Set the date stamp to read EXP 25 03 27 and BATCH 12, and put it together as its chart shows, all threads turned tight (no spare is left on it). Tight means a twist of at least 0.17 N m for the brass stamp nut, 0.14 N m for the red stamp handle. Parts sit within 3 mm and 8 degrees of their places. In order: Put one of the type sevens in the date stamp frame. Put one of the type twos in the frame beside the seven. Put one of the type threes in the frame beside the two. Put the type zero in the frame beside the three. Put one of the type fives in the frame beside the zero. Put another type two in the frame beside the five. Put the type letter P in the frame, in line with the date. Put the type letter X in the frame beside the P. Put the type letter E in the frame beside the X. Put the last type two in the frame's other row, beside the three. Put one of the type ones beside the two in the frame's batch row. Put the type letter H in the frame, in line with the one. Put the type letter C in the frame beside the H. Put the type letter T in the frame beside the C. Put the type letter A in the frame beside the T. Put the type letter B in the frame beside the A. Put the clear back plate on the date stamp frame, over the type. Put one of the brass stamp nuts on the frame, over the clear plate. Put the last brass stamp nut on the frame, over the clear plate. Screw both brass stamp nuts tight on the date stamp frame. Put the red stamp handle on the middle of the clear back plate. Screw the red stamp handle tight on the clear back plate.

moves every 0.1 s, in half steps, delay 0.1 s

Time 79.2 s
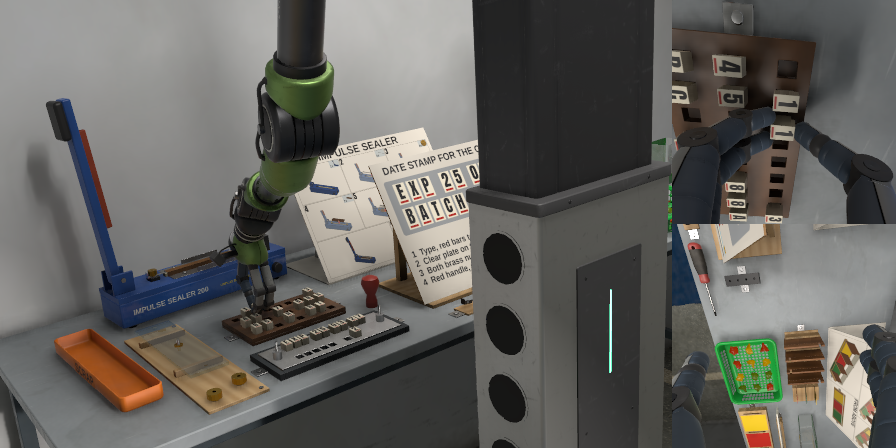C516 R615561724500600500443500582126t500425646i512574647m488574647e596489654 L448643619500600500443500582015t500516645i512484646m488484646e483544535

L507456492
L518462481
L535472467
L558482447
L577490430
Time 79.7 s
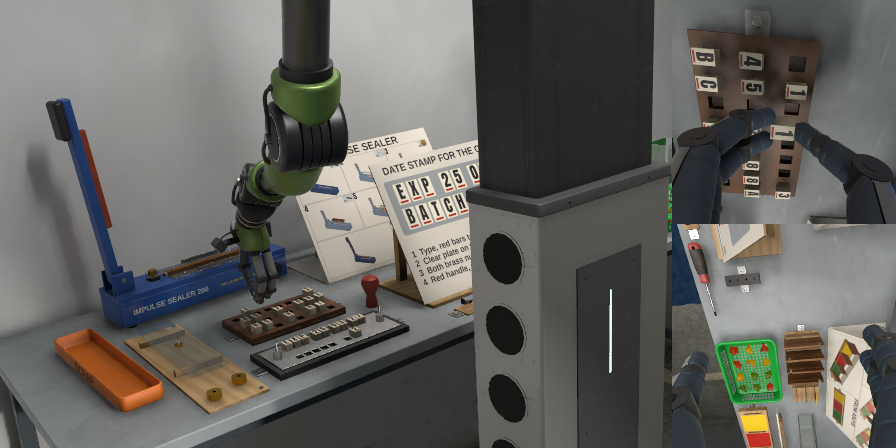C516 R616561724500600500443500582126t500425646i512574647m488574647e596489654 L451636617500600500443500582015t500516645i512484646m488484646e486547528

L591496419
L599500410
L603502407
L604502406
L606502405500498500500
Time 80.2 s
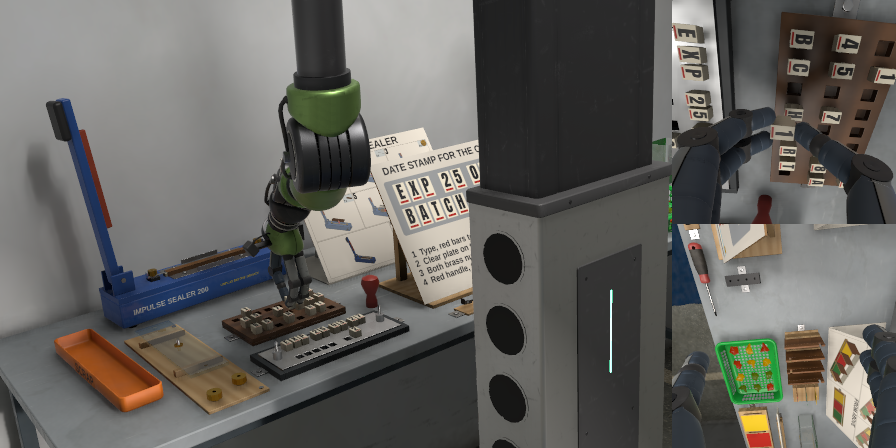C516 R616560724500600500443500582126t500425646i512574647m488574647e596489654 L468635602500600500443500582015t500516645i512484646m488484646e494550509

L604502409
L599506410
L588512421
L572520433
L551524452
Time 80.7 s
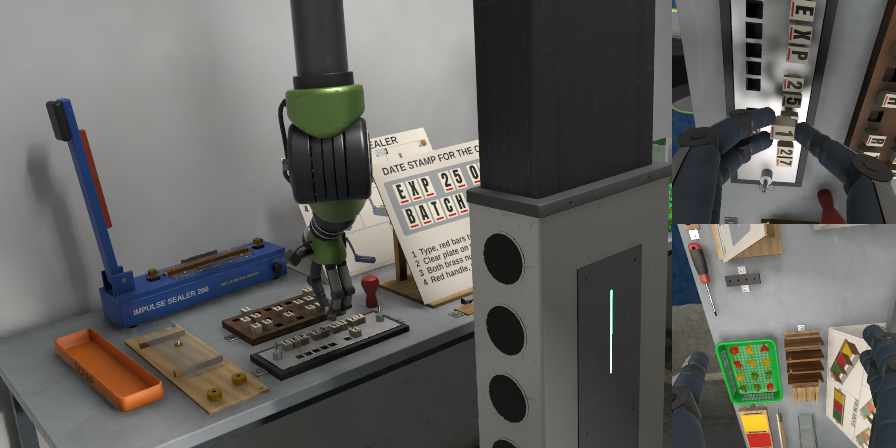C516 R616560724500600500443500582126t500425646i512574647m488574647e596489654 L487636585499600500442499582015t500516645i512484646m488484646e495550491

L531518471
hold
hold
hold
hold
L500512497500506500500
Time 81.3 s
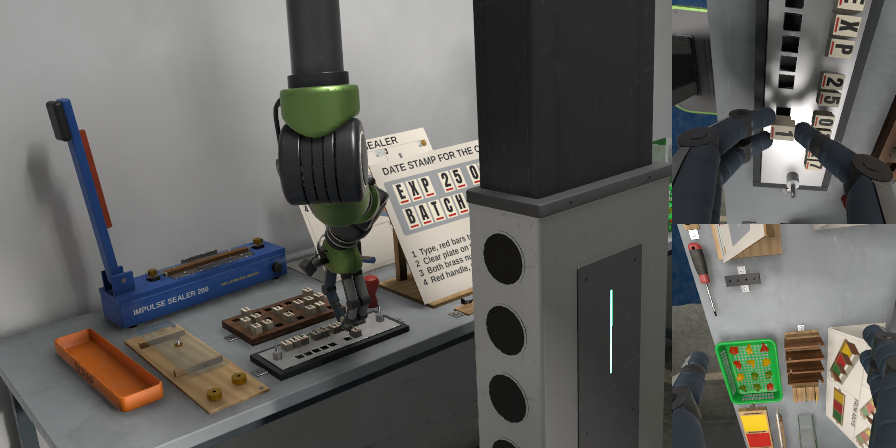C516 R615560724500600500443500582126t500425646i512574647m488574647e596489654 L493638581500600500442500582015t500516645i512484646m488484646e493549487

L500522497500510500500
L500528497500510500500
L500528497502508499500
L500524497
L500522497
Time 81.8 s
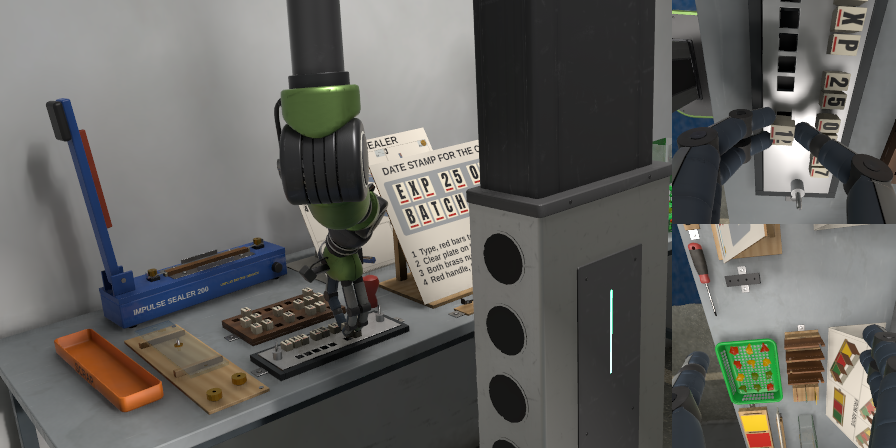C516 R615560724500600500443500582126t500425646i512574647m488574647e596489654 L493642581500600500447500585015t500516645i512484646m488484646e493549488

L500516497
hold
hold
hold
hold
Lt500499500i500502500m500501500
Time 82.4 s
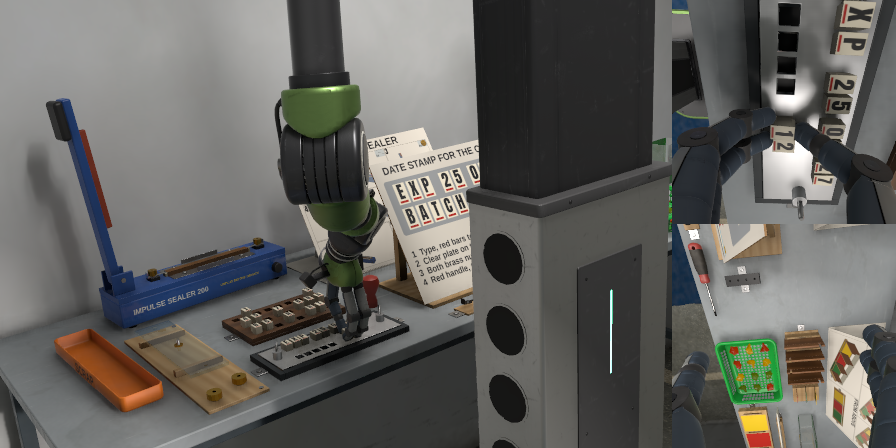C516 R615560724500600500443500582126t500425646i512574647m488574647e596489654 L493644581500600500447500585015t500516645i512484646m488484646e493550489

L500504497t500501500i500501500m500501500
Lt500502500i500498500m500498500
hold
L499500498
L499496498i500498500
L499484498t500501500
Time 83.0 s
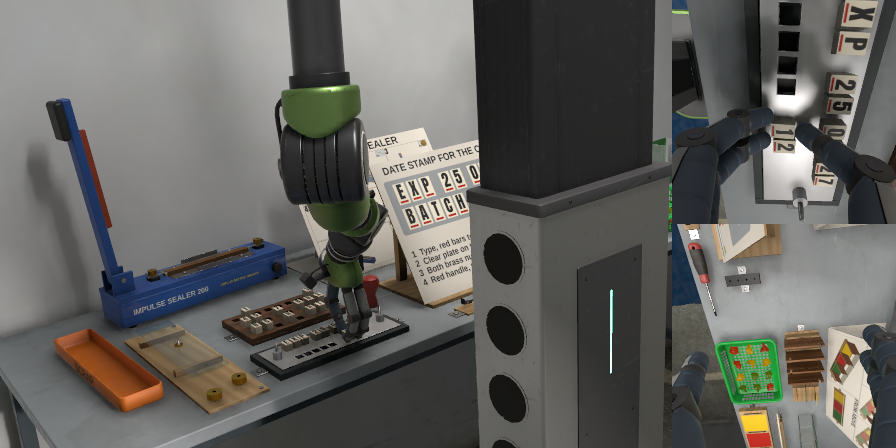C516 R616560724500600500443500582126t500425646i512574647m488574647e596489654 L493644581500600500447500585019t500518645i512483647m488482646e493550489

L496472501
L480466516t500501500
L459466535500498500500
L435474556500496500500t500501500
L417484572
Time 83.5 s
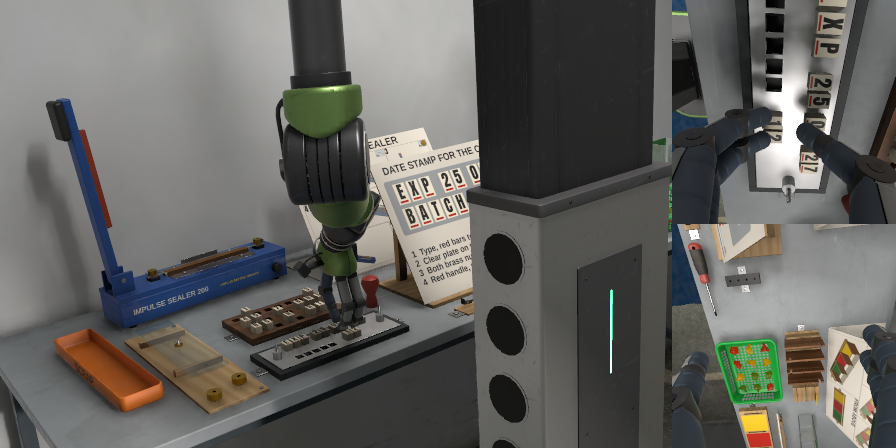C516 R616560724500600500443500582126t500425646i512574647m488574647e596489654 L489639584500600500447500585021t500519645i512481647m488482646e494550488

L406494581500494500500
L403498584
L408502577
L417506570501496502500
L435512553
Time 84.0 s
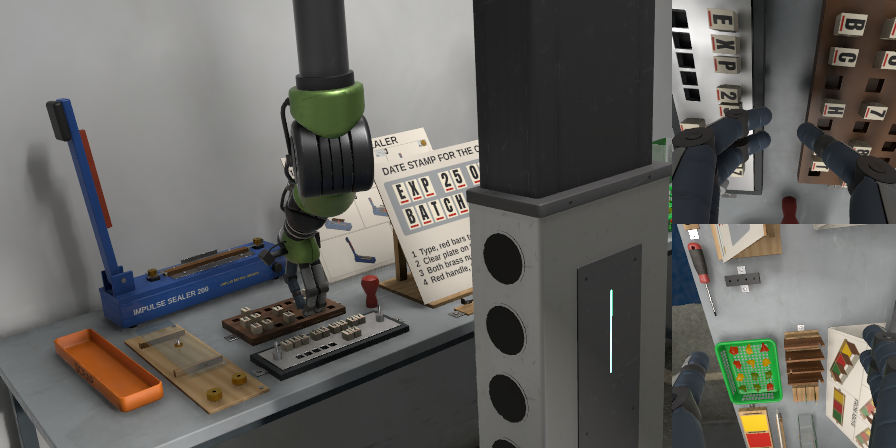C516 R615561724500600500443500582126t500425646i512574647m488574647e596489654 L473638599501600500444501583021t500520645i512481647m488482646e495551503

L453518537
L472524519
L486528508
L494528502
L497526500
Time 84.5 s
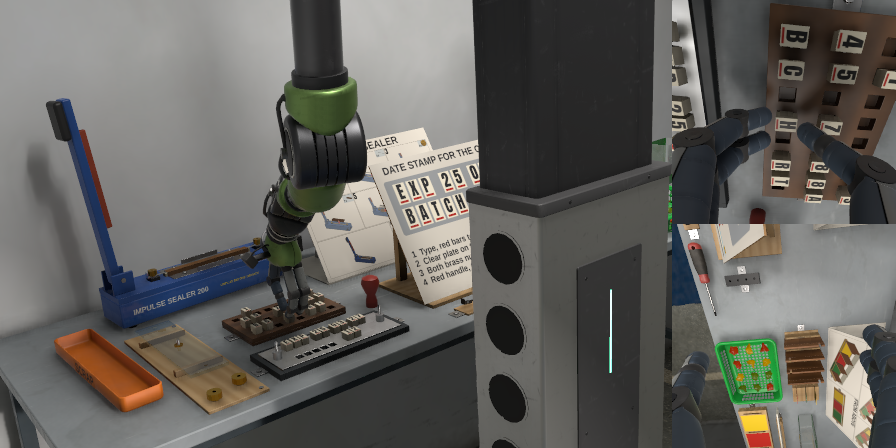C516 R616561724500600500443500582126t500425646i512574647m488574647e596489654 L465641605500600500443500582021t500520645i512481647m488482646e492550513

hold
hold
L500506497
hold
hold
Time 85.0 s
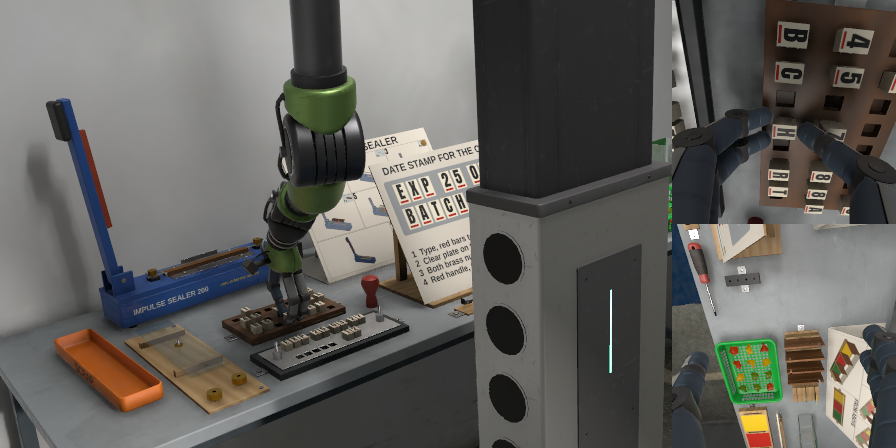C516 R615561724500600500443500582126t500425646i512574647m488574647e596489654 L465644605500600500443500582021t500520645i512481647m488482646e492550515

hold
Lt500497500i500504500m500503500
Lt500496500i500505500m500504500
L499500498t500496500i500505500m500504500
Lt500501500i500502500m500504500
Lt500499500m500501500
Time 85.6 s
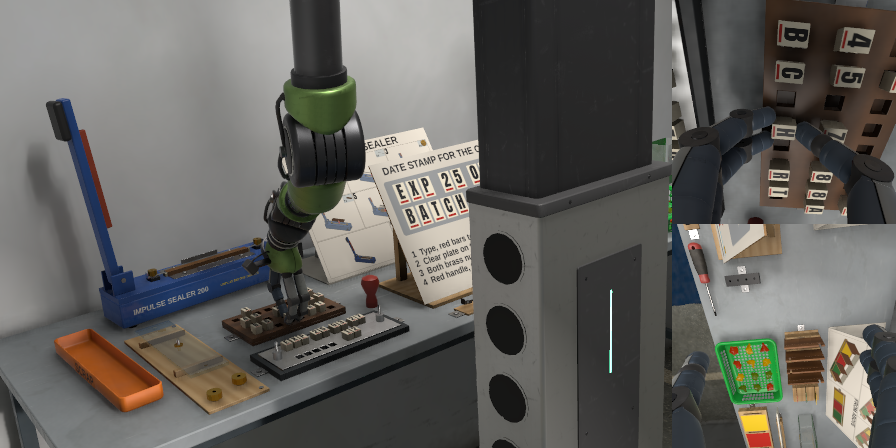C516 R616561724500600500443500582126t500425646i512574647m488574647e596489654 L465644606500600500443500582016t500518645i512484647m488484647e492550515

Lt500496499i500503499m500501499
L499500498
L499490498m500502499
L500480497
L500464497
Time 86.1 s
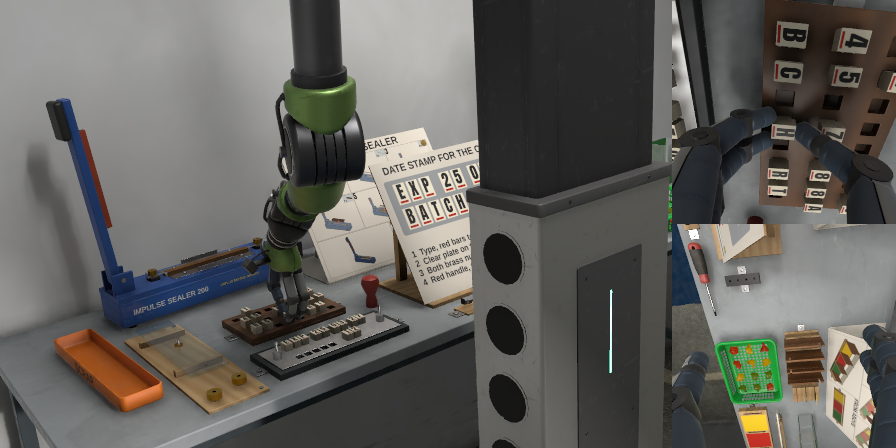C516 R616561724500600500443500582126t500425646i512574647m488574647e596489654 L465643606500600500443500582015t500517645i512485647m488484646e492550515

L502456496
L509458485
L519468470
L537480446
L551488425
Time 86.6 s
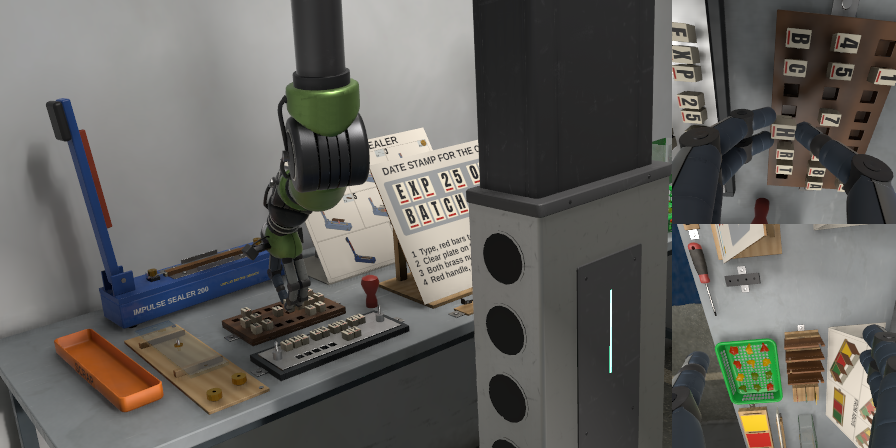C516 R616561724500600500443500582126t500425646i512574647m488574647e596489654 L466636603500600500443500582015t500517645i512485647m488484646e493550510

L564494407
L570498395
L570502395500498500500
L568508399
L556518416
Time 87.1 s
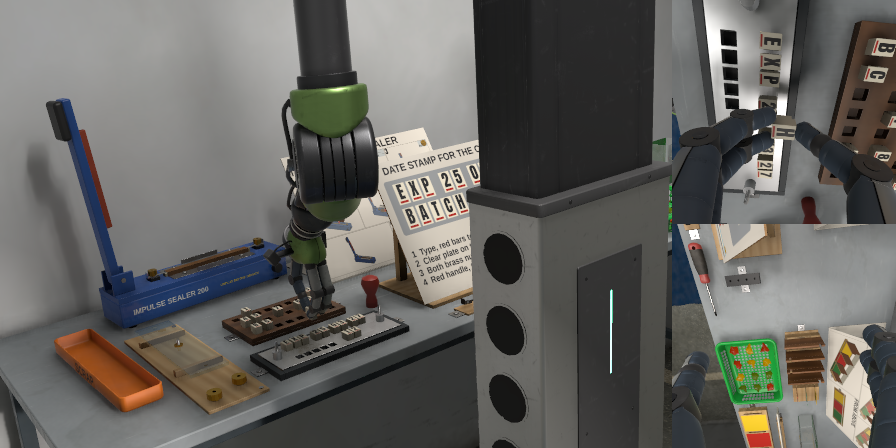C516 R616560724500600500443500582126t500425646i512574647m488574647e596489654 L479635586500600501443499582015t500517645i512485647m488484646e496550492

L545526434
L528522458
hold
hold
hold
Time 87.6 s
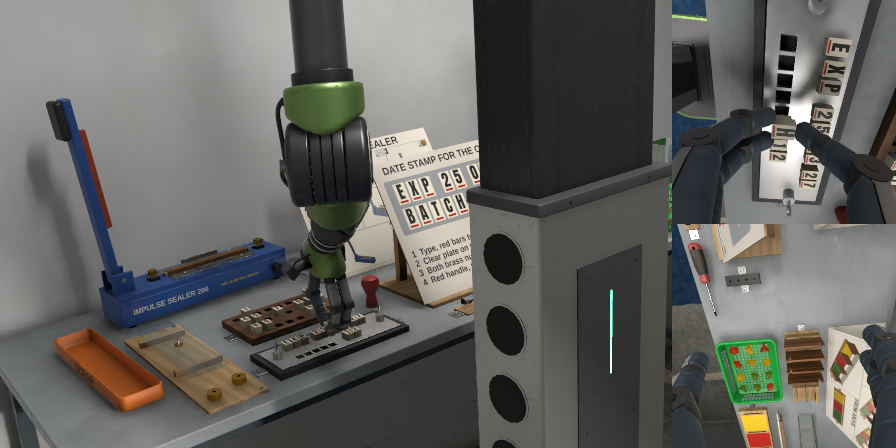C516 R615560724500600500443500582126t500425646i512574647m488574647e596489654 L486638576500600500442499582015t500517645i512485647m488484646e495548482

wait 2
L500512497
L500522497
L499530498
L499528498
L498526497
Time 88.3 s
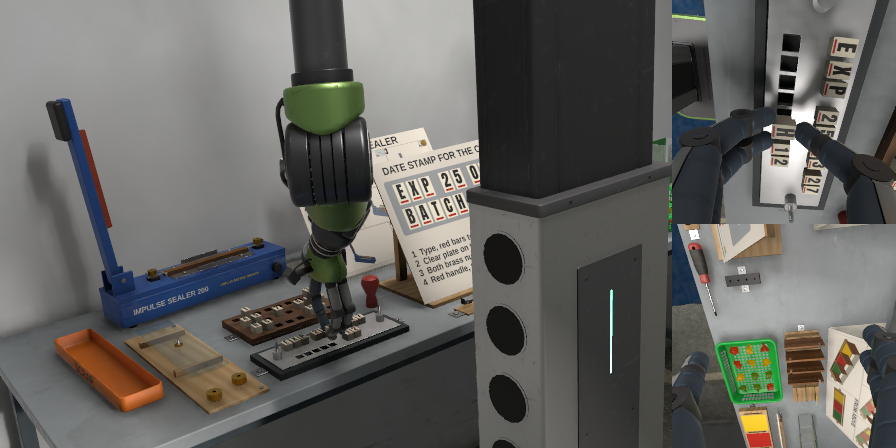C516 R615560724500600500443500582126t500425646i512574647m488574647e596489654 L486640576500600500442500582015t500517645i512485647m488484646e495549483

L500522497
L500516497
hold
hold
hold
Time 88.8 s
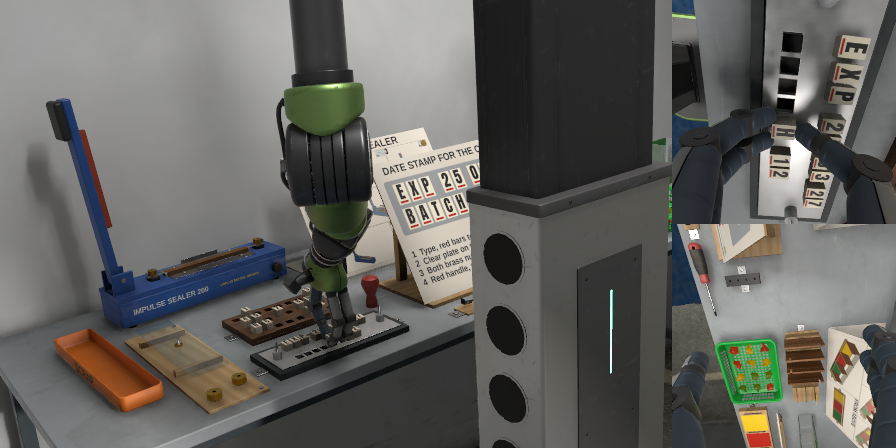C516 R615560724500600500443500582126t500425646i512574647m488574647e596489654 L486644576500600500442500582015t500517645i512485647m488484646e495549484

hold
Lt500498499i500502499m500501500
L499504498t500501500i500501500m500501500
Lt500502500i500498500m500498500
Lt500503500i500497500m500497500
L500500497
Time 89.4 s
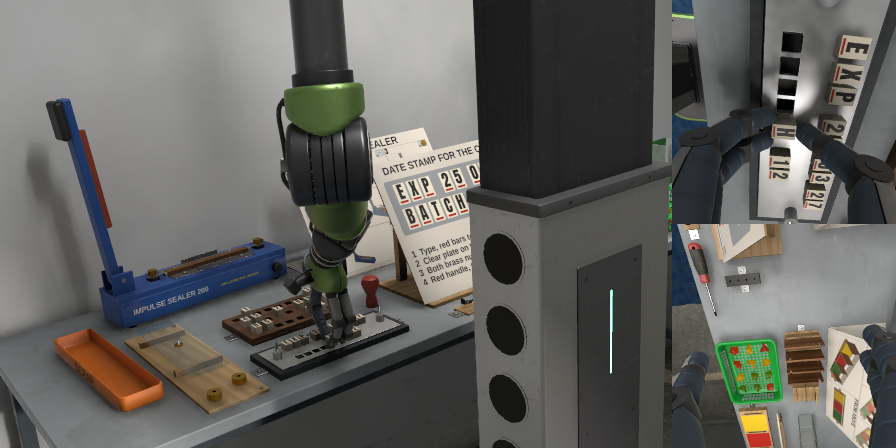C516 R616560724500600500443500582126t500425646i512574647m488574647e596489654 L486644576500600500442500582018t500519645i512484647m488484646e495549485

L500496497t500501500i500497500m500499500
L500484497m500499500
L496474501i500499500
L477466513
L453466531
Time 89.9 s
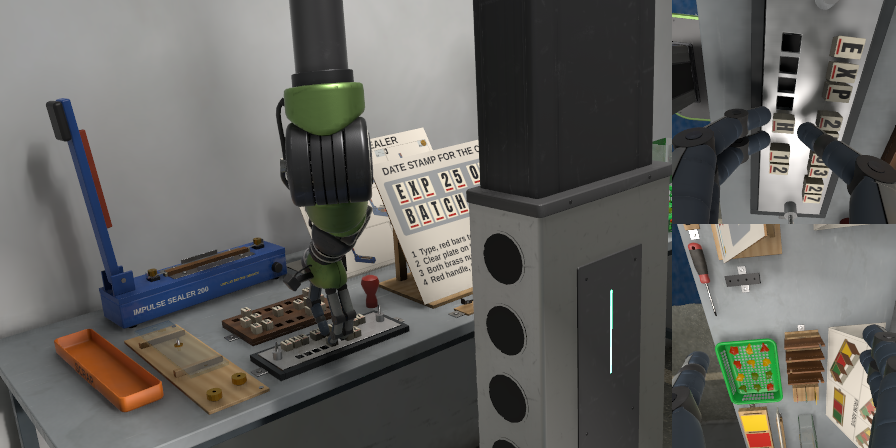C516 R615560724500600500443500582126t500425646i512574647m488574647e596489654 L485642576500600500442500582022t500520645i512481647m488481647e495549484

L428474551
L409484566
L397494573
L392498577
L399502572
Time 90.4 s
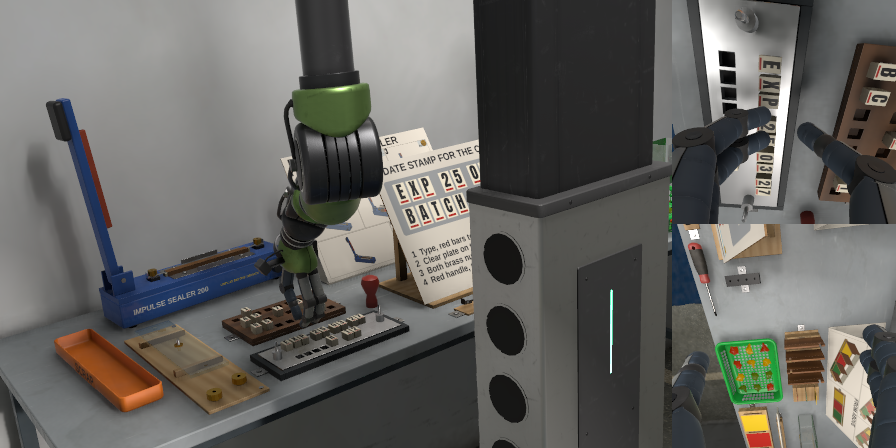C516 R616560724500600500443500582126t500425646i512574647m488574647e596489654 L471638587500600500442500582022t500520645i512481647m488481647e497550492

L410506563
L429512548
L447518533
L469524519
L483530508500502500500
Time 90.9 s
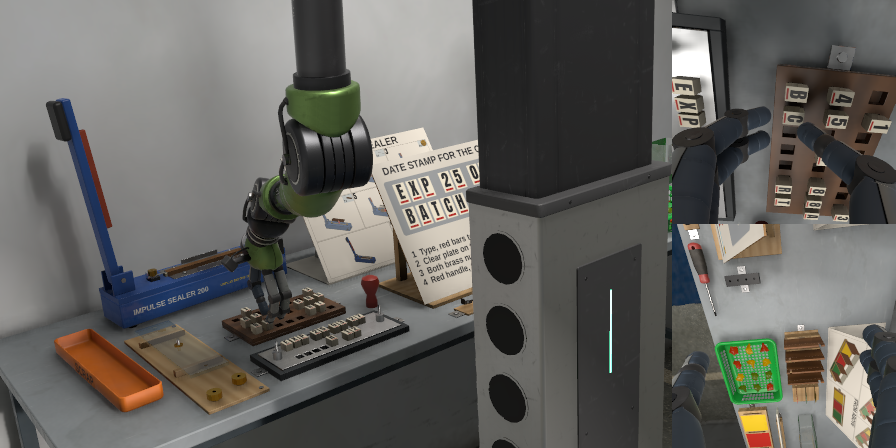C516 R615561724500600500443500582126t500425646i512574647m488574647e596489654 L456639598500600500442500582022t500520645i512481647m488481647e493551507

L494530502
L497526500
L499518498
hold
hold
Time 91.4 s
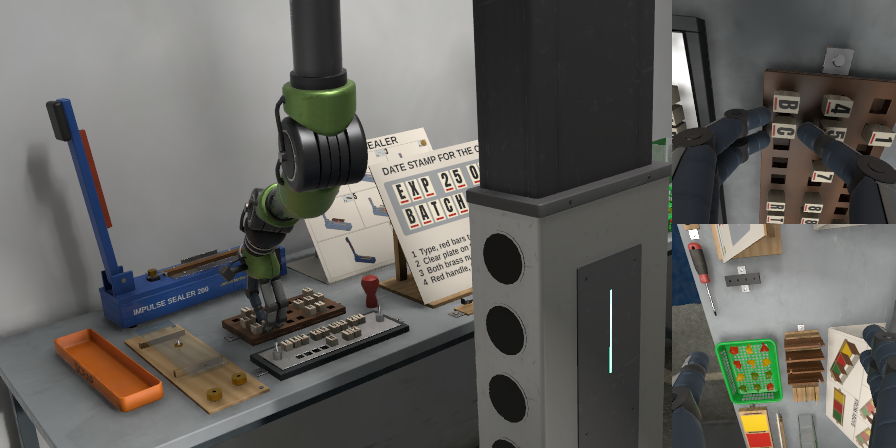C516 R616561724500600500443500582126t500425646i512574647m488574647e596489654 L455644599500600500443500582022t500520645i512481647m488481647e492550511

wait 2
Lt500495500i500506499m500505500
hold
L500500497t500495500i500506500m500505500
Lt500499500i500501500m500501500
Lt500497499i500502499m500502499
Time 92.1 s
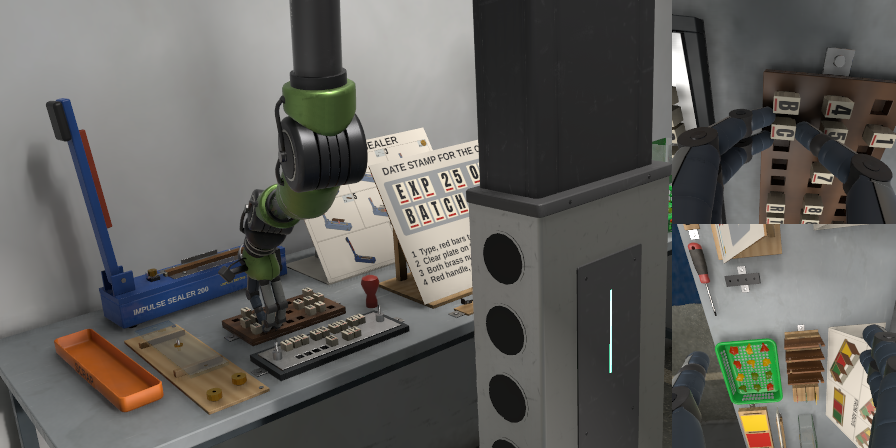C516 R615560724500600500443500582126t500425646i512574647m488574647e596489654 L455644599500600500443500582016t500517646i512484647m488484647e492550511

hold
L500496497t500495499i500504499m500504499
L500486497
L500472497
L499458498
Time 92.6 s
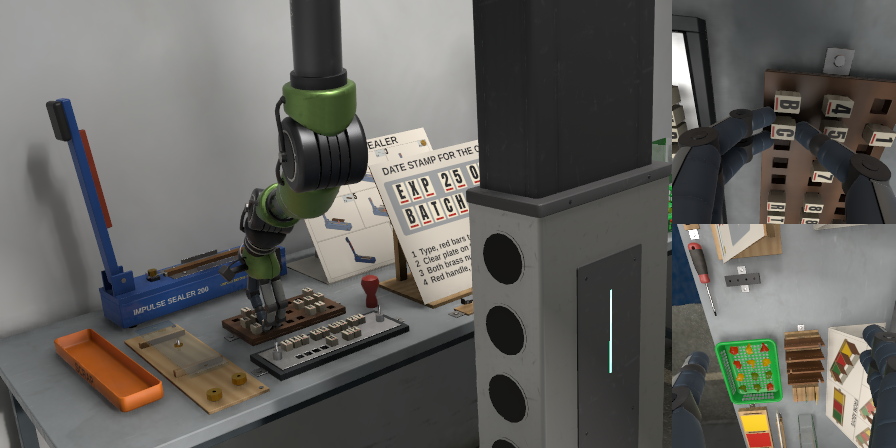C516 R615560724500600500443500582126t500425646i512574647m488574647e596489654 L455643598500600500443500582015t500516646i512484647m488485647e492550511

L505456491
L518462481
L537474463
L557484446
L574492429
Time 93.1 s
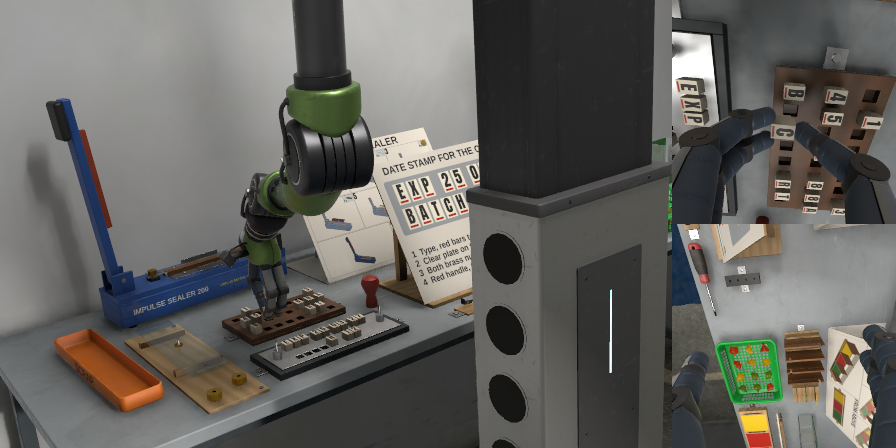C516 R616561724500600500443500582126t500425646i512574647m488574647e596489654 L457636597500600500443500582015t500516646i512484647m488485647e494551505

L587496417500498500500
L592500410
L592504410
L582512420500500500500
L566522435
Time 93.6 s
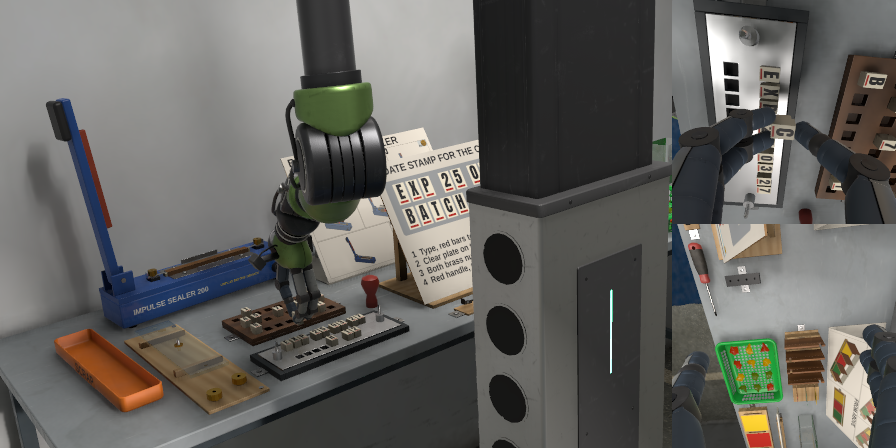C516 R616560724500600500443500582126t500425646i512574647m488574647e596489654 L473635582500600500443500582015t500516646i512484647m488485647e498549488

L546524454
L526520472
hold
L505506493
hold
